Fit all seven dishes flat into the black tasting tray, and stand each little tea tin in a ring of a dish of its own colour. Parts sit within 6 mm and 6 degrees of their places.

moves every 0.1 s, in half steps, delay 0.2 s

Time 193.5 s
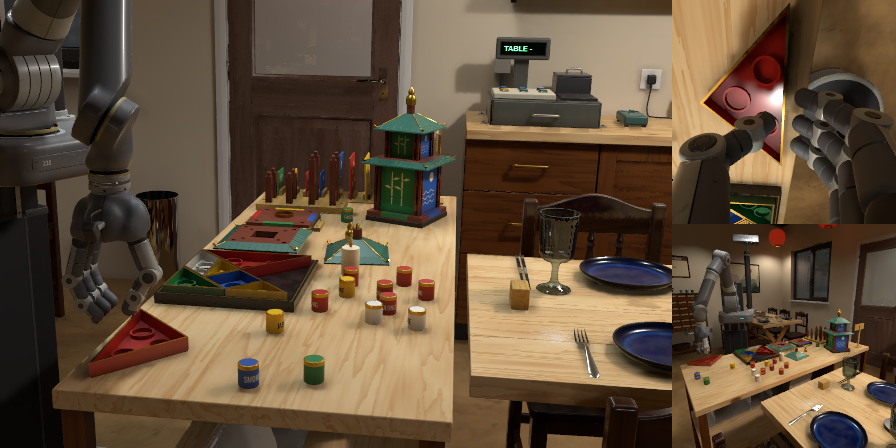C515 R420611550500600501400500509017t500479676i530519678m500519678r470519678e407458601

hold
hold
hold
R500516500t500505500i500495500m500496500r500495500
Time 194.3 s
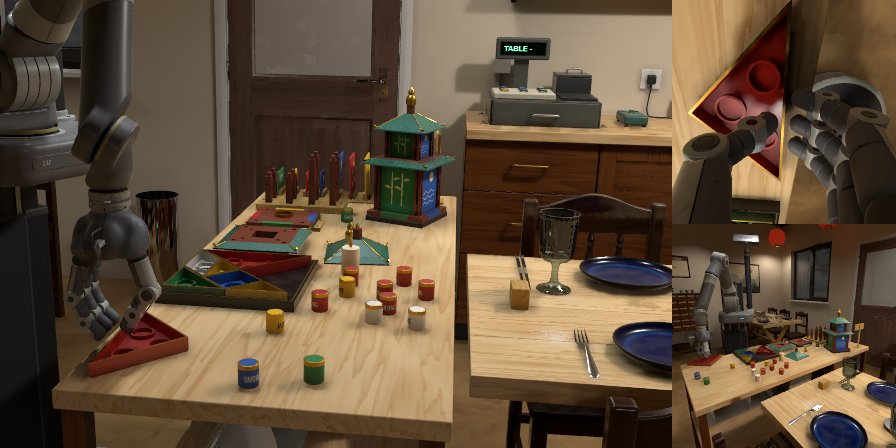C515 R420617550500600500400500509010t500483676i530515678m500516678r470515678e410461598

R500510500i500495500m500496500r500495500
Rt500505500i500495500m500496500r500495500
Rt500499500i500499500m500496500r500499500
Rt500499500m500496500
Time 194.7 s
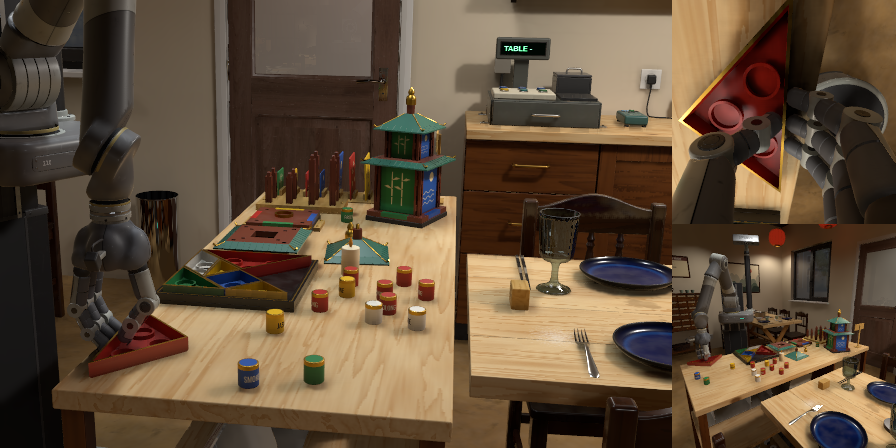C515 R420620550500600500400500509001t500487676i530510678m500512678r470510678e410463596

Rt500506498i500496499m500498500r500497499
Rt500517492i500491496m500494497r500491496
Rt500527486i500486494m500489494r500486494
Rt500529484i500484493m500487493r500484493
R500496500t500527485
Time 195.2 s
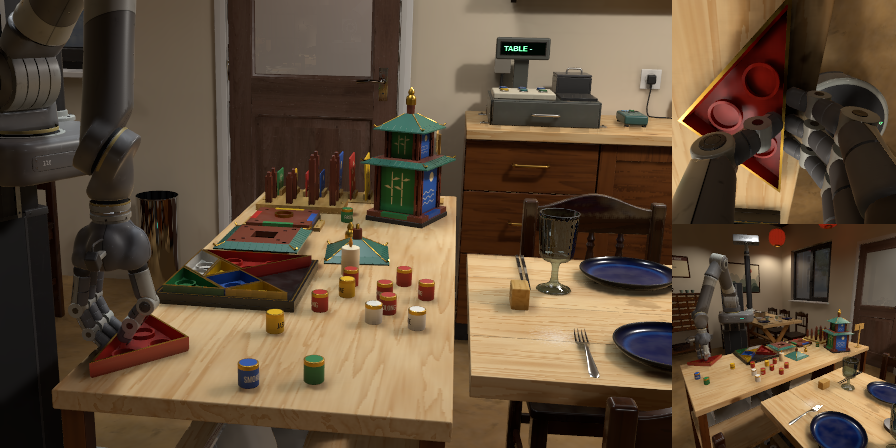C515 R420620550500600500400500509000t500488675i530509678m500509677r470509678e410463596

R500474500500498500500
R502448503500492500500
R515432519500470500500
R533428537500450500500
R547446549502438499500
